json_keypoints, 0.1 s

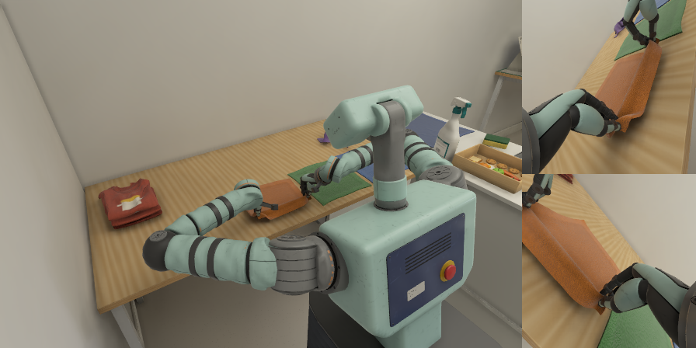R 515 -96 823, 10 1 -99, 99 9 10, 0, tips 12 33 105, 18 44 105, 3 41 107. L 519 110 825, 9 -6 -99, -84 52 -11, 0, tips 15 -34 105, 18 -47 106, 4 -44 105. Base. Camera -220 474 1523, 74 -38 -55, -48 -88 -4
{"right": {"points": [502.8, -96.5, 942.7, 505.4, -96.4, 822.4, 525.2, -94.7, 824.4], "thumb": [11.6, 32.7, 104.8], "index": [18.1, 43.9, 104.9], "middle": [2.9, 41.1, 106.9]}, "left": {"points": [508.5, 117.6, 943.8, 510.5, 115.7, 823.5, 527.4, 105.2, 825.6], "thumb": [14.9, -34.0, 105.2], "index": [17.7, -47.2, 106.5], "middle": [3.5, -43.8, 104.9]}, "base": [0.0, 0.0, 0.000]}

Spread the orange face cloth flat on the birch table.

{"right": {"points": [507.8, -86.9, 935.8, 505.1, -87.5, 815.4, 524.9, -85.8, 816.6], "thumb": [18.0, 67.9, 83.7], "index": [15.6, 22.7, 92.9], "middle": [4.8, 26.4, 97.1]}, "left": {"points": [513.1, 121.9, 936.0, 510.0, 123.0, 815.6, 527.0, 112.4, 816.8], "thumb": [18.2, -69.9, 83.8], "index": [15.6, -20.8, 92.2], "middle": [4.2, -33.7, 98.1]}}
